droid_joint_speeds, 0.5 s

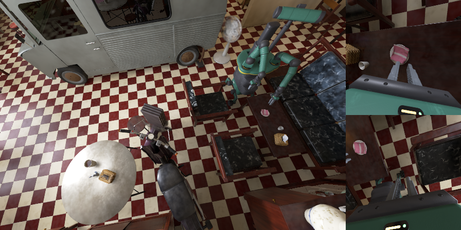R joints 33 11 24 120 -6 50 -5, 404 -265 797, 0 0 -100, -1 -100 0, 20. L joints -12 56 0 101 -9 3 -81, 568 84 561, 33 -7 -94, -92 20 -34, 25. Torso joints 434. Base. Camera 1247 -1334 2235, -40 0 -92, 14 99 -6

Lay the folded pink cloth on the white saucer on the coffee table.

done
